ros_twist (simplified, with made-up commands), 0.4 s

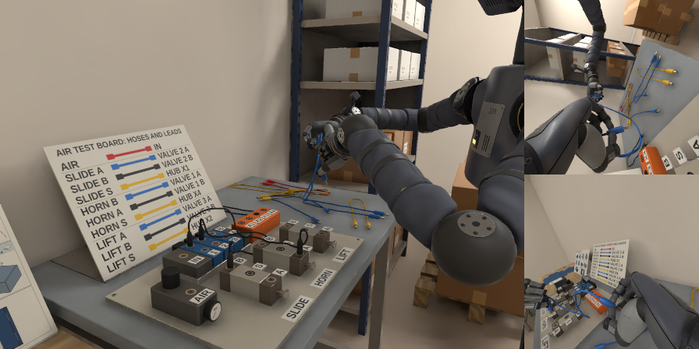R 504 -202 1039, 1 85 -53, 97 12 21, 0, tips 17 36 106, 19 56 108, 7 45 63, -10 43 56, -22 42 51. L 482 18 1018, 60 -38 -71, 31 92 -23, 1, tips 17 -34 107, 19 -55 109, 6 -45 62, -10 -43 56, -22 -42 51. Base. Camera 448 938 1251, 18 -95 -25, -98 -19 0

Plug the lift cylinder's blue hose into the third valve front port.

right_twist: {linear: {x: 0.059, y: 0.106, z: 0.097}, angular: {x: 0.64, y: -0.14, z: 0.24}}
right_gripper: {position: 0.000}
right_thumb: {thumb_x: 0.000, thumb_y: 0.000, thumb_z: 0.000}
right_index: {index_x: 0.000, index_y: 0.000, index_z: 0.000}
right_middle: {middle_x: 0.000, middle_y: 0.000, middle_z: 0.000}
right_ring: {ring_x: 0.000, ring_y: 0.000, ring_z: 0.000}
right_little: {little_x: 0.000, little_y: 0.000, little_z: 0.000}
left_twist: {linear: {x: 0.020, y: 0.061, z: -0.025}, angular: {x: 0.17, y: -0.18, z: 0.69}}
left_gripper: {position: 0.000}
left_thumb: {thumb_x: 0.001, thumb_y: -0.011, thumb_z: -0.007}
left_index: {index_x: 0.001, index_y: 0.009, index_z: -0.009}
left_middle: {middle_x: 0.000, middle_y: 0.000, middle_z: 0.000}
left_ring: {ring_x: 0.000, ring_y: 0.000, ring_z: 0.000}
left_little: {little_x: 0.000, little_y: 0.000, little_z: 0.000}
cmd_vel: {linear: {x: 0.000, y: 0.000}, angular: {z: 0.000}}
